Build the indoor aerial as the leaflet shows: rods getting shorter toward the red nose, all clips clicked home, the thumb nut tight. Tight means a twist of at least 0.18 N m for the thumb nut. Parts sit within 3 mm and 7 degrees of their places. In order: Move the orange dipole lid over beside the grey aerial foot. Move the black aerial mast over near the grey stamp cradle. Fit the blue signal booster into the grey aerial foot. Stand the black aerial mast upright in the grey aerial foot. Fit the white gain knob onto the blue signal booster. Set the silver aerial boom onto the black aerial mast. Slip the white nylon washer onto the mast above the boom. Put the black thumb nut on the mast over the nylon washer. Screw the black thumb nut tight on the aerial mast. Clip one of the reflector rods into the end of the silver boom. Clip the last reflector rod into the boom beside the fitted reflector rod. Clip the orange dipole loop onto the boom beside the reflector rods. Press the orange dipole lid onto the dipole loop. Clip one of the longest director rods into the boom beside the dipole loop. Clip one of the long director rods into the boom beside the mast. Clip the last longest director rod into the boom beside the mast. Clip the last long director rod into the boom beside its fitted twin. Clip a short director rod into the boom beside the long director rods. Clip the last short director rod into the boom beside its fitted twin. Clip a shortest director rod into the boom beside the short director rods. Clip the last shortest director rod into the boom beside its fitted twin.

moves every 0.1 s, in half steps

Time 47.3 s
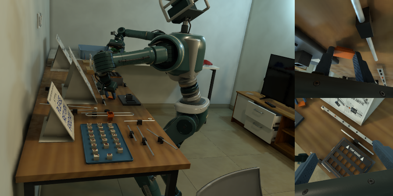C518 R445580729475576441408500539110e528539735 L459628625520582553406500535039e460557527

L500508500
L500506500
hold
hold
hold
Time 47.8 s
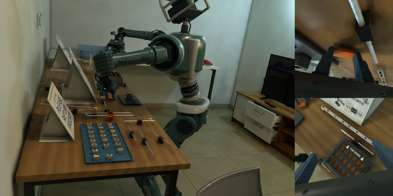C518 R445580729475576441408500539110e528539735 L459629625520582553406500535039e460557527

L500500500500500500510
hold
hold
hold
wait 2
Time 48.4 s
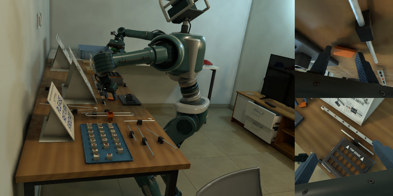C518 R445580729475576441408500539110e528539735 L459629625520582553406500535049e460557527

L500484500500500500485
L500466500
L500458500
L500464500
